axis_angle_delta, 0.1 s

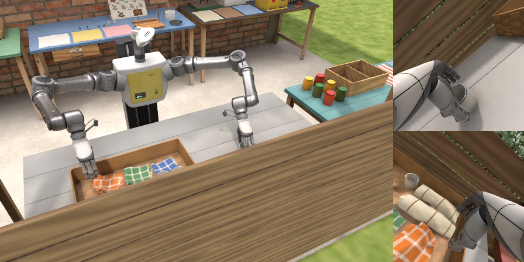R 696 -432 208, 0 0 -100, 100 0 0, 75, tips 11 5 134, 25 96 135, 7 97 136, -11 97 132. L 725 351 77, 12 -2 -99, -98 13 -12, 87, tips 10 0 134, 25 -103 135, 7 -103 136, -12 -103 132. Base. Camera 1764 -417 1188, -71 33 -62, 42 91 0

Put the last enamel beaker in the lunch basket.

right position: 0.0 0.0 0.0; rotation: 0.97 -0.24 -0.02 0.1; gripper: 7.6; thumb: 0.0 -0.1 0.0; middle: 0.0 0.0 0.0; ring: 0.0 0.0 0.0
left position: 0.0 0.0 -2.0; rotation: -0.11 -0.98 -0.15 0.1; gripper: 8.7; thumb: 0.0 0.0 0.0; middle: 0.0 0.0 0.0; ring: 0.0 0.0 0.0
base: 0.0 0.0 0.0
